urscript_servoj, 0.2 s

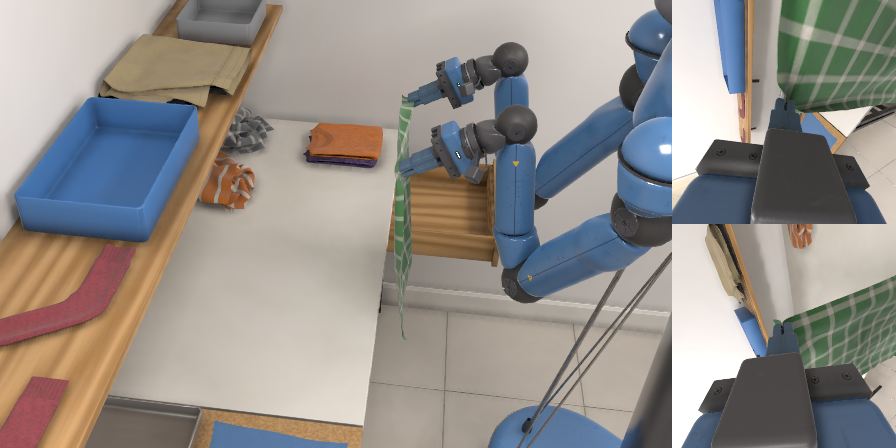R joints 8 26 144 17 -110 87, 553 -220 1196, 86 15 -49, -49 -8 -87, 2. L joints -39 29 140 -46 -113 -81, 505 61 1203, 85 16 -50, -49 -9 -87, 2. Torso joints 646. Base. Camera 263 1355 2083, 22 -76 -62, -95 -30 2
servoj([0.1364, 0.4529, 2.5117, 0.2890, -1.9172, 1.5156]) # right
rq_move(249) # right
servoj([-0.6850, 0.5023, 2.4512, -0.8068, -1.9671, -1.4173]) # left
rq_move(248) # left
set_torso([0.646])
set_base([0.000, 0.000, 0.0000])

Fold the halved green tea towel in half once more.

servoj([0.1323, 0.3826, 2.4972, 0.2714, -1.8787, 1.4854]) # right
rq_move(255) # right
servoj([-0.6731, 0.4254, 2.4511, -0.7571, -1.9432, -1.3557]) # left
rq_move(255) # left
set_base([0.000, 0.000, -0.0002])
